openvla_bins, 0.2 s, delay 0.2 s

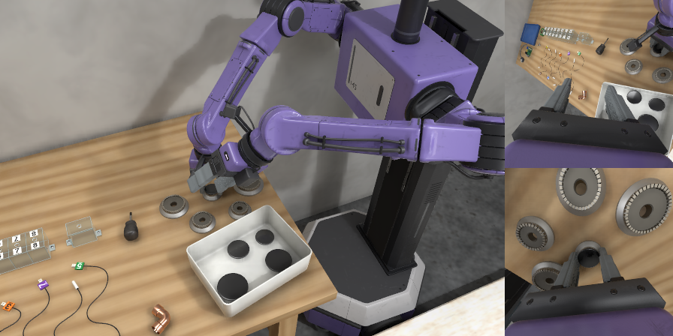R -111 54 1260, 0 70 71, -99 -8 7, 39. L -89 32 927, -68 48 55, 65 5 76, 64. Camera 958, 0 -71 -71

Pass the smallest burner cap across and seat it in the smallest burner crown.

129 123 124 126 127 129 145 128 128 128 128 128 128 173
